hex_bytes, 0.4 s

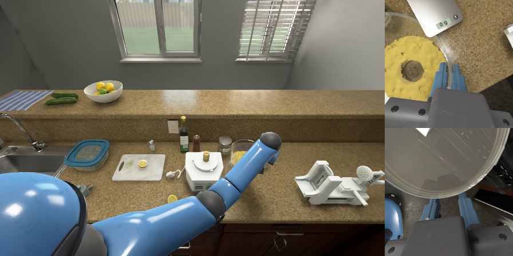R 637 632 -208, 43 90 -8, 68 -38 -63, 33. L 337 607 522, 24 89 38, 78 6 -62, 10. Base. Head 25 38. Camera 1768, 0 62 79, 100 0 0

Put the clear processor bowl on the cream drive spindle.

800800800800800800FBE9095035F59327F3644FF4800800800800800
